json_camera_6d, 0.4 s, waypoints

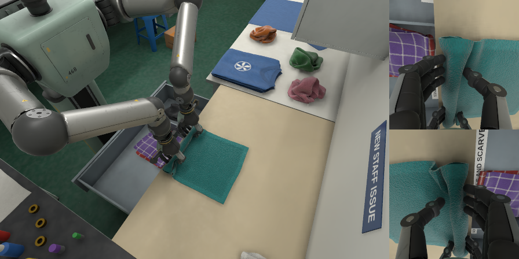R -85 125 879, 15 60 78, -86 -32 40, 32, tips 0 -26 145, 23 25 146, 0 24 146, -23 24 146. L -14 16 954, 12 63 77, 86 32 -40, 31, tips 0 25 145, 23 -24 146, 0 -24 146, -23 -24 146. Base. Camera 1592, -4 -59 -81
{"right": {"position": [-0.085, 0.125, 0.879], "rotation": [-0.494, 0.730, -0.472, -0.857, -0.318, 0.405], "gripper": 0.032, "thumb": [0.000, -0.026, 0.145], "index": [0.023, 0.025, 0.146], "middle": [0.000, 0.024, 0.146], "ring": [-0.023, 0.024, 0.146]}, "left": {"position": [-0.014, 0.016, 0.954], "rotation": [0.495, -0.705, 0.508, 0.861, 0.320, -0.396], "gripper": 0.031, "thumb": [0.000, 0.025, 0.145], "index": [0.023, -0.024, 0.146], "middle": [0.000, -0.024, 0.146], "ring": [-0.023, -0.024, 0.146]}, "base": [0.000, 0.000, 0.000]}

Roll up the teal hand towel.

{"right": {"position": [-0.084, 0.125, 0.877], "rotation": [-0.493, 0.730, -0.472, -0.852, -0.296, 0.432], "gripper": 0.043, "thumb": [0.000, -0.031, 0.145], "index": [0.023, 0.029, 0.146], "middle": [0.000, 0.030, 0.146], "ring": [-0.023, 0.030, 0.146]}, "left": {"position": [-0.012, 0.016, 0.953], "rotation": [0.495, -0.705, 0.508, 0.857, 0.297, -0.422], "gripper": 0.041, "thumb": [0.000, 0.030, 0.145], "index": [0.023, -0.028, 0.146], "middle": [0.000, -0.027, 0.146], "ring": [-0.023, -0.028, 0.146]}, "base": [0.000, 0.000, 0.000]}
